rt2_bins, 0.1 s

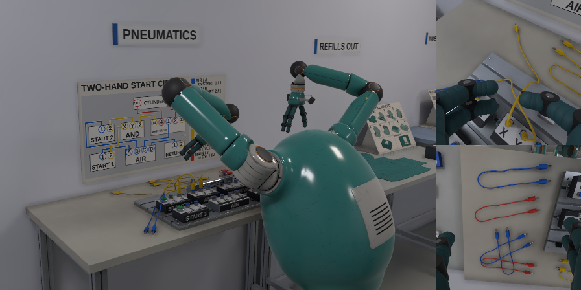R 321 -376 1108, 0 0 -100, 0 100 0, 126, tips 0 -75 146, 12 74 147, -12 74 147. L 488 108 1034, 58 37 -73, 43 -90 -10, 22, tips 0 20 129, 12 -19 131, -12 -19 131. Base. Camera -710 1297 1489, 64 -73 -24, -75 -66 2

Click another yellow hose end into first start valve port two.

0 128 128 128 128 128 128 0 128 128 128 128 128 128 128 128 128 139 133 130 142 139 112 211 128 128 128 128 128 128 128 128 128 128 128 128
